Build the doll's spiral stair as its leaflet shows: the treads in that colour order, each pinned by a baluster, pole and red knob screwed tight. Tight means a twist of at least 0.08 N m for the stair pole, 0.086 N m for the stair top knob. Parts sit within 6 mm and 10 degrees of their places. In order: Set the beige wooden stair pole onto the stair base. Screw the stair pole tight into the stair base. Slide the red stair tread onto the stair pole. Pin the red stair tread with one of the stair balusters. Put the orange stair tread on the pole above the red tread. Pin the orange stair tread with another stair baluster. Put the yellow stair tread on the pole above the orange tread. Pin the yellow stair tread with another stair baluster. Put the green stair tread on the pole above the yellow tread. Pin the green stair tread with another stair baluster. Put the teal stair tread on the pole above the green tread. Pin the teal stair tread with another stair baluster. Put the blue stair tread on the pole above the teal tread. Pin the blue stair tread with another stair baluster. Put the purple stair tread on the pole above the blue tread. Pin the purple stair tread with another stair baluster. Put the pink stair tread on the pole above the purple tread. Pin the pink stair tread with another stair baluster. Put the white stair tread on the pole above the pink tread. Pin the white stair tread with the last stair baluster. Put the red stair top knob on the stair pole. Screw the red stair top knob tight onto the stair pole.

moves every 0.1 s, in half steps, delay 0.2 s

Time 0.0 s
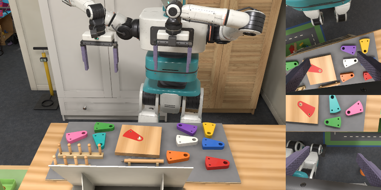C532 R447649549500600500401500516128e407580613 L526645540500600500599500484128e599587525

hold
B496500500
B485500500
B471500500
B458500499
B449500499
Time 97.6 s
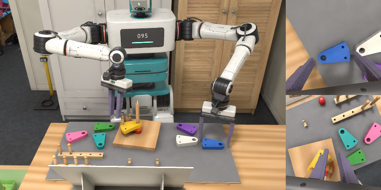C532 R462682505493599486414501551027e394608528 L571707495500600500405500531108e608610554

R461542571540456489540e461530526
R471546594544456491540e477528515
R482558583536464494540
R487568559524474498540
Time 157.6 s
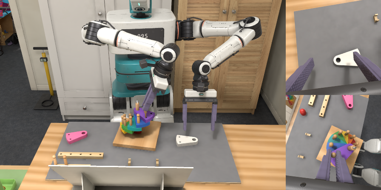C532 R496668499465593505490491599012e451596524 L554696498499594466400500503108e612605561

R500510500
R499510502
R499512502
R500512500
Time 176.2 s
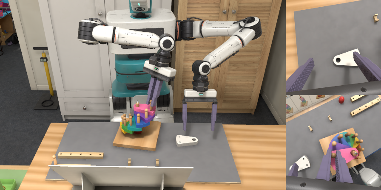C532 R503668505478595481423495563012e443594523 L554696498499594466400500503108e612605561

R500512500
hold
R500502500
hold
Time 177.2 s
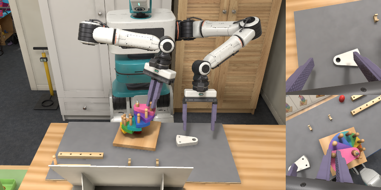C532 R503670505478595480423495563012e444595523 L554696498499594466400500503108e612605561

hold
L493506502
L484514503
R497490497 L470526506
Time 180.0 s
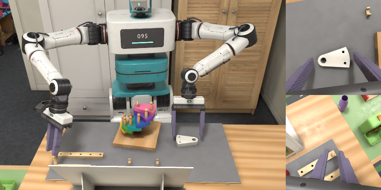C532 R406693460478594474423500563027e379612538 L543706500499594466400500503108e605610551

L500526500
L500530500e491512490
L500530500e491510490
L500522500
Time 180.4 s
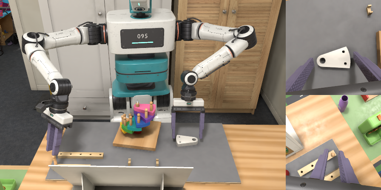C532 R406693460478594474423500563027e379612538 L543710500499594466400500503108e604612550

L500514500498500499460
L502506501498500499460
L501502503500500500460
L500500500500500500460
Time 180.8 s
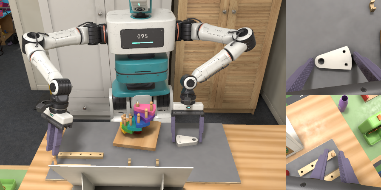C532 R406693461478594474423500563027e379612538 L543714500499594466400500503107e603614549

L500496500500500500490
L500480500500502500490
L498458499500506500490
L498430499500514500500
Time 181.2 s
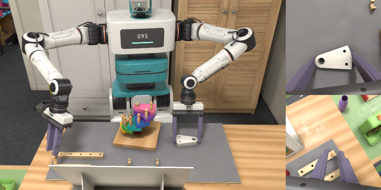C532 R406693460478594474423500563027e379612538 L543713500499594466400500503096e603614549

L498406499502522501500e521444536
L497390501502528501500
L496384500501534498500
L493382502501540498500
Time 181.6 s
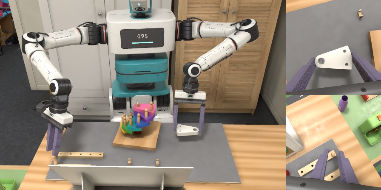C532 R406693460478594474423500563027e379612538 L542696500494594466401500516096e607606554

L484384503502548501500
L467400507502564501500
L453418512500580500500e495484502
L445438516500588500500
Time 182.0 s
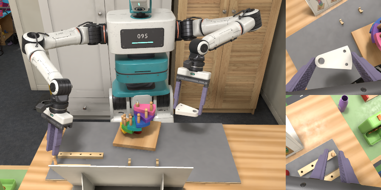C532 R406693461478594474423500563027e379612538 L539670501483594470412500548096e611597563

L440456518500590500500
R500500500 L439474520500590500500
L439482520500590500500
L439486520500590500500e451506448
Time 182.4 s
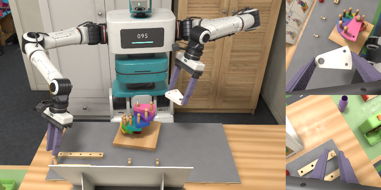C532 R406693461478594474423500563027e379612538 L527658505469594487461500592096e609595561

L441488521499590502500e442506444
L440488523499590502500e434508443
L440490523500590500500e421506443
L436496523500590500500e410506445
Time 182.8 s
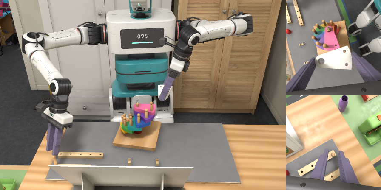C532 R406692461478594474423499563027e379612538 L514655510467594510530500596096e598597549

L434504522500586500500
L442520519500574500500
L452534514499560502500
L474540507499538502500
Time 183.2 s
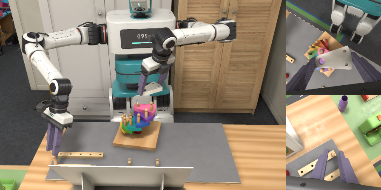C532 R406693461478594474423499563027e379612538 L500655515481594528582500557096e578599537

L490540503500518500500
L499526502500508500500
hold
hold
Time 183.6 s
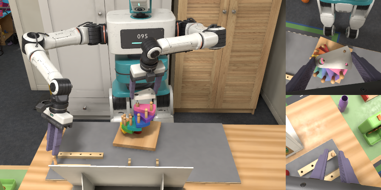C532 R406693461478594474423500563027e379612538 L495663517489594533594500534096e567604532

hold
R499510502 L501510498
R499522502 L501522498
R499534502 L501528498
R500538500 L500528500
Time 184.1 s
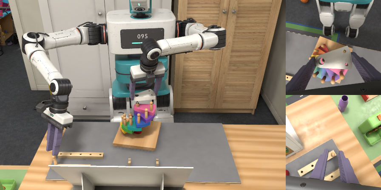C532 R406693461478594474423500563027e379613538 L495664516489594532594500533096e567605532

R500534500 L500528500506500500500
R500528500 L500526500512500502500
R501518498 L501518498
R500512500
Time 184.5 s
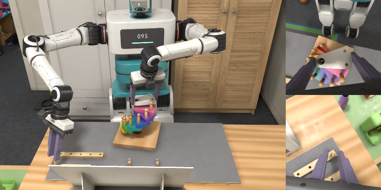C532 R406701461478594474423499564027e380616537 L495670516489593534594499533096e567609531

hold
hold
L499500497501498498500
R501500498500500500473
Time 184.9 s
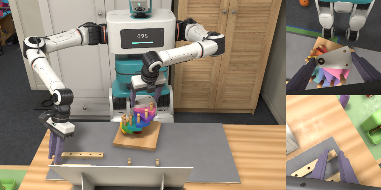C532 R406704461478594474423499563027e380617537 L495673516488592538594499533096e567611531

hold
R500500500
hold
hold
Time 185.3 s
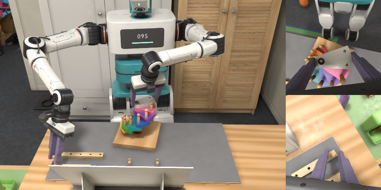C532 R406704461478594474423499563027e380617537 L495673516488592538594498533096e567611531

hold
hold
hold
R500484500 L499502497498500499512
R500466500
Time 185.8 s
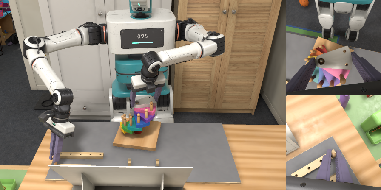C532 R406704461478594474423499563012e380617537 L495673516488592538594498533096e567611531

R504452501
R511442506500498500500e498472506 L501498498
R534428519e503464503 L504482489502498501500
R558422532500496500500e508460501 L508462478504494501500
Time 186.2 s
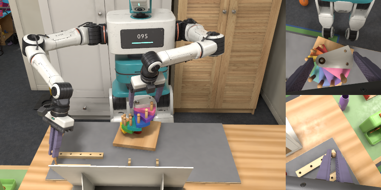C532 R407695461478594474423500563012e379614538 L495673516488592538594498533108e567611531

R580434543502494501500e515466495 L512438462509482503500
R593448549502494501500 L513420449516470508500
R599458554502494501500 L515410444519462511500
R601462555502492501500 L516414444520460514500
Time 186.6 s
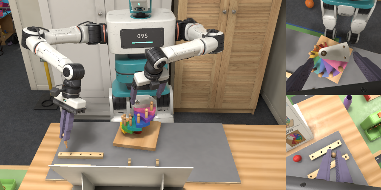C532 R421680469479594473420500560012e380606538 L497662510482589541590498543108e566609531

R601464555500490500500 L519438454518462515500
R599466554501492498500e549468478 L521470467514466514500
R601464555503492499500e558466477 L521514489512470513500
R601462555502490501500e566466478 L520552510512470513500e589540520
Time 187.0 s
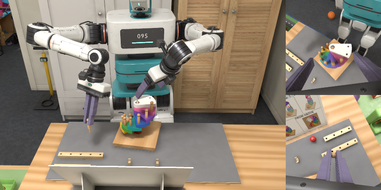C532 R443671481480594471417500555012e388601534 L501646499460580545575499567108e565606531

R601464555500490500500e570468479 L518580526513464518500e615558536
R601464555501492498500e575468483 L515596535513458522500e625574553
R601462555501492498500 L514606537512458524500e614582566
R599462554500492500500 L515610535511460523500e594578569
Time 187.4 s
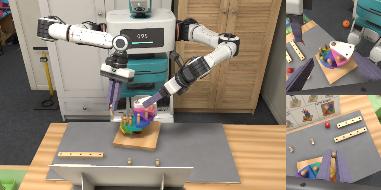C532 R466663493482594470413499549012e403593529 L505659501440570539555500584108e583615535

R599464554500492500500 L510612529508466520500
R600468552501492498500 L509614522506472517500
R591474549501494498500 L508610514503478514500
R578486542501496498500 L505604508501484509500
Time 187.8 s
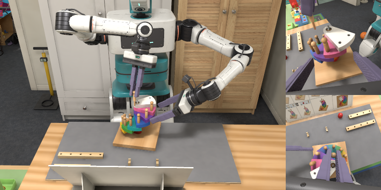C532 R488655505484594469410499544012e422586527 L508683508421556524529500596108e604632550

R553506528500496500500 L501580503500490504500
R529522515 L498556499501494503500
R511518506 L498536499
L500522500
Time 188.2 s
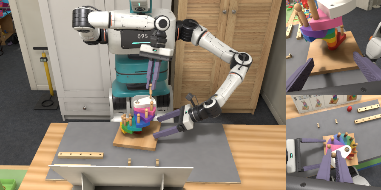C532 R503654513485594469409499541012e438584528 L509703509415550516518500598108e607645557

L500516500
L500512500
L500506500
hold
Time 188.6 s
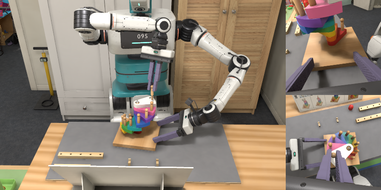C532 R504655514485594469409499541012e439585527 L508708509415550515518500598108e606649557

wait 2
R501502498
R503506499502500501500
R503508499503500503500
R503510499505500504500
R503510499505500504500
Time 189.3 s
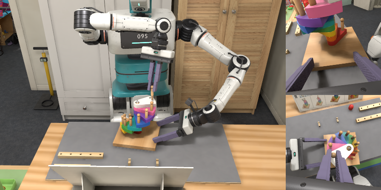C532 R504656514485594469409499541012e440585527 L508708509415550515518500598108e606649557

R503512499505500504500
R501512498
R499510497
R498510499
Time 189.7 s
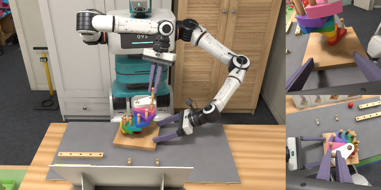C532 R505658514482595473409495541012e442587526 L508708509415550515518500598108e606649557

R498516499
R498516499
R500512500
R500510500
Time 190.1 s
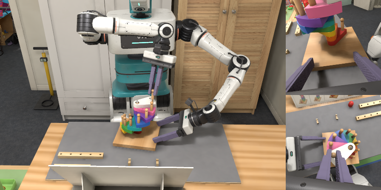C532 R505660513482595473409494541012e442588526 L508708509415550515518500598108e606649557

R500510500
R500512500
R500512500
R498512499
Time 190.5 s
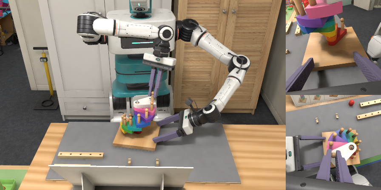C532 R505663514482595473409494541012e443589525 L508708509415550515518500598108e606649557

R498514499
R498510499
R498506499
hold
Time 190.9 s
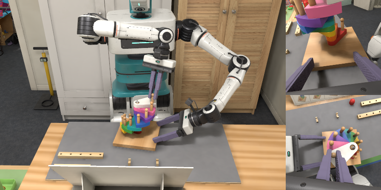C532 R505665514482595473409494541012e443590525 L508708509415550515518500598108e606649557

hold
R501500498500500500500
hold
hold
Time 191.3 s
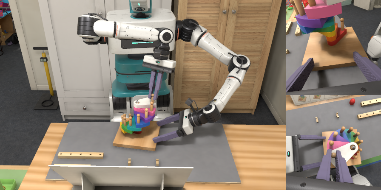C532 R505665514482595473409495541012e443590525 L508708509415550515518500598108e606649557

hold
R500502500500500500515
hold
hold
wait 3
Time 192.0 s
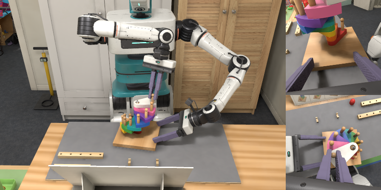C532 R505665514482595473409495541012e443590525 L508708509415550515518500598108e606649557

hold
hold
R499494497
R495478490502500501500
R488466476
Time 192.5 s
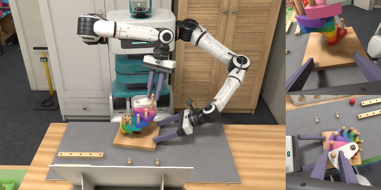C532 R505666514482595473409495541027e443590525 L508708509415550515518500598108e606649557

R473462458503498499500
R458470442506494496500
R444502428508492495500
R436536421510492495500
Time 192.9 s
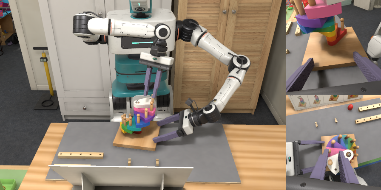C532 R500658507483595475408494540027e438589525 L508708509415550515518500598108e606649557

R431556421510490495500
R431564423511490493515
R432568425511488493500
R432568425513488494500
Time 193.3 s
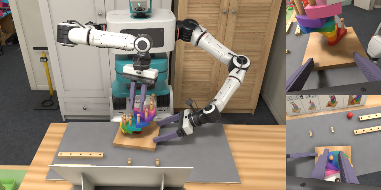C532 R486666490489598482406496532027e423596522 L508708509415550515518500598108e606649557

R432566425513490494500
R434566426511490493500
R432566425510490495500
R434566426510490495500
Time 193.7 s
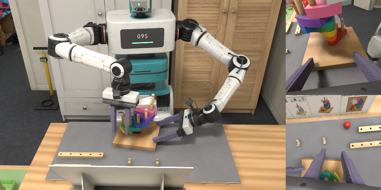C532 R471682473495600491403498524042e412608521 L508708509415550515518500598108e606649557

R440570433508492496500
R451568443505494498500
R471556464503496499500
R487540482500498500500
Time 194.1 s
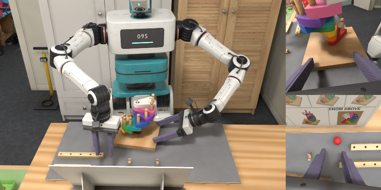C532 R456697458499600499402499518042e412619519 L508708509415550515518500598108e606649557

R498520493
hold
hold
R502500501
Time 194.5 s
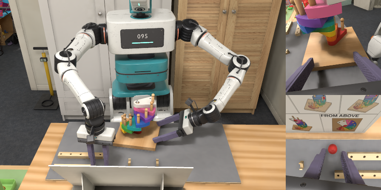C532 R453704455500600500401500516042e416625518 L508708509415550515518500598108e606649557

R502504501
R503516499
R503530499
R502540501
